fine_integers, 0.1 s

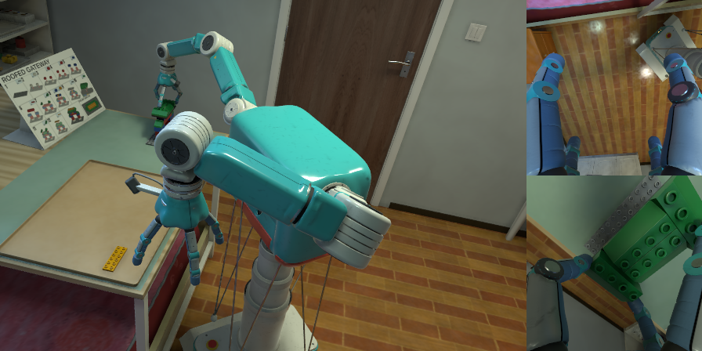R 126 -819 913, 0 2 -100, 81 -59 -1, 57, tips 0 -39 123, 98 0 107, 0 31 122, -100 0 105. L 450 315 1180, 0 0 -100, 1 -100 0, 126, tips 0 73 123, 73 0 123, 0 -73 123, -73 0 123. Base. Camera 631 818 1702, -45 -70 -55, -88 46 14
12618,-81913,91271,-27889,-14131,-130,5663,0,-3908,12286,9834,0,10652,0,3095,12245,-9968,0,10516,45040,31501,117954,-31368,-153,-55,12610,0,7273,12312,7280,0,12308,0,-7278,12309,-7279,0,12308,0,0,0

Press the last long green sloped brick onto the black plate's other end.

12713,-81901,91000,-27890,-14129,-146,4212,0,-690,11020,9862,0,10624,0,-983,9780,-10058,0,10419,45063,31493,117946,-31367,-153,-48,12610,0,7273,12311,7280,0,12308,0,-7278,12309,-7280,0,12308,-1,-3,4
